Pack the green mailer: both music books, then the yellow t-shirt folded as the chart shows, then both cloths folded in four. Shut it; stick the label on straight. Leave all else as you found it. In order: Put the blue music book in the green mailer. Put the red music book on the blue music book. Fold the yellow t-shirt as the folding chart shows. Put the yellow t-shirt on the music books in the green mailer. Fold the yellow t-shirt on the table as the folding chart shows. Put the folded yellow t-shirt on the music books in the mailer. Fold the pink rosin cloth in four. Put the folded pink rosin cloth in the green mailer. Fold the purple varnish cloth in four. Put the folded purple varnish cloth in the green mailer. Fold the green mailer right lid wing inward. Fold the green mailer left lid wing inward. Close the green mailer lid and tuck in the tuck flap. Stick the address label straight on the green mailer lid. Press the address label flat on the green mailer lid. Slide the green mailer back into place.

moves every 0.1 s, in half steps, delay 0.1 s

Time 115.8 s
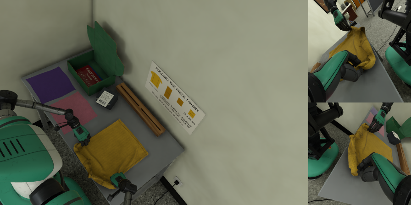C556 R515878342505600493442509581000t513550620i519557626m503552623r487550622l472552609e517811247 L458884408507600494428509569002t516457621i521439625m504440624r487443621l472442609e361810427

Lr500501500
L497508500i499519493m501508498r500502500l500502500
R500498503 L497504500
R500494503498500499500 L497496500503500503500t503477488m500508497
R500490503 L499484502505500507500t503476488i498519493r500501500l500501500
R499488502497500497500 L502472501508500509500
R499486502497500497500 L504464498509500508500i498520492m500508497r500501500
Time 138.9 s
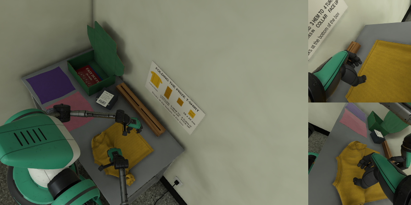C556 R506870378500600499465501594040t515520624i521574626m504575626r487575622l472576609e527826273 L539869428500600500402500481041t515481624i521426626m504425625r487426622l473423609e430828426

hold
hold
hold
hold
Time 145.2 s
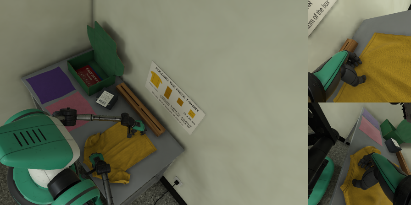C556 R480885373500600500453500588050t516514624i521579625m504579625r487580622l473582609e517834272 L547884432501600500402501483040t515480624i521426625m504426625r487426622l473424609e439827420

Rm500501500
Lt500496500m500502500r500502500
Ri501500500 Li500502500m500502500r500503500l500503500
R501504498500502500500
R501502498t500501499i500499500r500498500l500498500 L499502502t499500500
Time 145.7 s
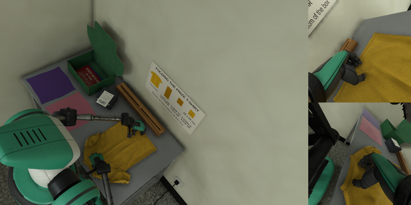C556 R480885373500600500453500588050t515515625i521579625m504579625r487580622l473582609e517834272 L547884432500600500402500483033t515476624i521428625m504428625r488431622l473429609e439827420

R503496497m500499500r500499500l500499500 L496492502r500502500l500502500
R504486498m500500501r500498500l500498500 L493478502
R508474499t500505500i500497500m500498500r500495500l500495500 L492464501m500501500
R510466498t500510499i500495499m500497499 L491456498500502500500t500505500i500497500m500497500r500492500l500492500
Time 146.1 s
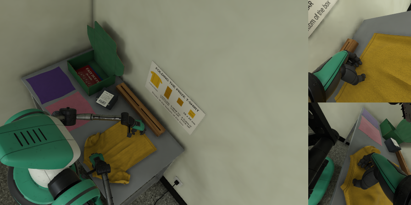C556 R481883372500600500454500589048t515516624i521578625m504579626r487578622l473580609e518834272 L546881432500600500402500483032t515476624i521428625m504429625r488434622l473431609e437827422

R511466496t500512499i500494500m500496499r500496500l500496500 L488458498
R514470496t500497500i500501500m500499500r500502500l500503500 L484464500500504500500
R519476493 L479474500500504500500
R527482489t500492501i500503500l500503500 L470480501500506500500
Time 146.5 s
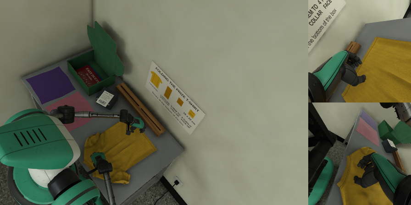C556 R484876372500600500454500589038t515522624i521575625m504576625r487575622l472577609e521831270 L543873432500600500401500485040t515480624i521426625m504426625r488426622l473424609e434827425

R537484481 L456484502499510502500
R547482475 L442486504499516502500
R557484470 L428486505500520500500
R567484464499502502500t500502500l500499500 L418486504500522500500
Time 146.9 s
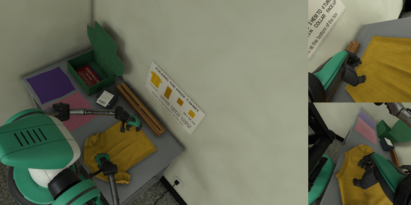C556 R492873368500600500453500589045t515517624i521577625m504577625r487577622l472579609e525824265 L533870432500600500400500493040t515480624i521425625m504426625r488425622l473423609e422827430

R573484460t500501500i500499500m500499500 L408486506499524502500
R577486455t500502500i500500501m500499500r500499500 L401488508499526502500
R581488453498502499500t499500500i500499500 L396490509499530502500
R582488452 L396490509497530500500
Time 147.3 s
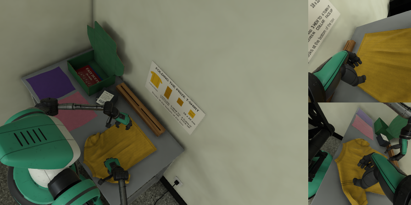C556 R508870359500600500454500589043t515518624i521577626m504576625r487576622l472578609e529810255 L514867433501600501401501511040t515480624i521425625m504426625r488425622l473423609e403825435

R584488453500502500500t500499500 L393490509497530500500
R584488453t501500500 L393490509499530502500
R581488453 L396492509499530502500
R578490454t500501500l500499500 L400492510499528502500
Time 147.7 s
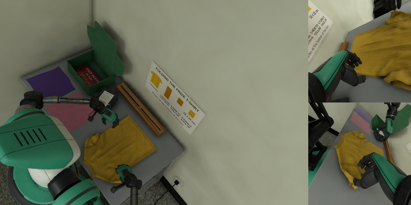C556 R525867350500600500455500589042t515518624i521575625m504576625r487576622l472578609e530796248 L492865435501600501405501532040t515480624i521425625m504426625r488425622l473423609e384815438

R573492457500502500500t500506499i500498500m500499500 L409494509499526502500
R566492462t499500500i500501500m500501500r500499500 L415494507499524502500
R557492467t500504500i500498500m500499500 L425494508499520502500
R549494470t500498500i501500500 L437496507499518502500
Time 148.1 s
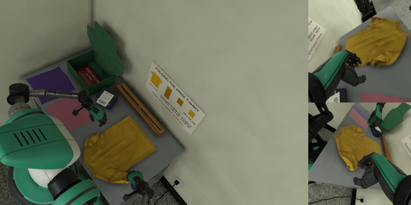C556 R541865341500600501456500590040t515520624i521575625m504576625r487575622l472577609e530789246 L472864436501600500413501550040t515480624i521425625m504426625r488425622l473423609e370803438

R536496478i500499500 L452498507499514502500
R526498485 L468498504499510502500
R514498493 L483498501
hold
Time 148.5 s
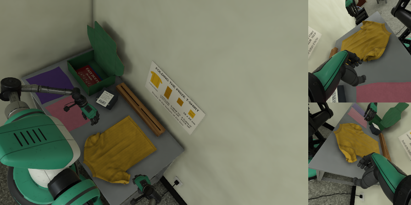C556 R547865337500600500456500590040t515519624i521574625m504575625r487575622l472577609e530787245 L465863437501600500417501556040t515480624i521425625m504426625r488425622l473423609e366796438

hold
R497502500498502499500r500499500 Lr500501500l500499500
R490506505498506499500t500502500i500499500l500499500 L501506496495502496500t501498500l500502500
R484510510500510500500t500507500i500497500m500498500r500498500l500498500 L502512491492506491500t501493499i500503500m500501500r500503500l500504500
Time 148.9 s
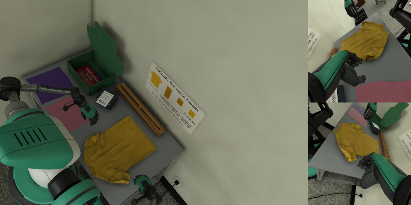C556 R547865337501600500457501590040t515519624i521574625m504575625r487575622l472577609e530787245 L465863437501600500417501556040t515480624i521425625m504426625r488426622l473423609e366796438

R475514518500516500500t500501500i501500500m500499500r500499500 L503520487489508485500t500497500i500504500m500504500
R471516522500520500500t500505500i500497500m500498500r500499500l500498500 L506524484487508484500t500494499i500503500m500502500r500504500l500503500
R465520526500522500500t500498500i500499500r500499500 L507528480484510481500t500501501
R462522526500522500500t500499500m500498500r500498500l500498500 L507530480484512479500t500498500i500504500m500504500r500504500l500503500
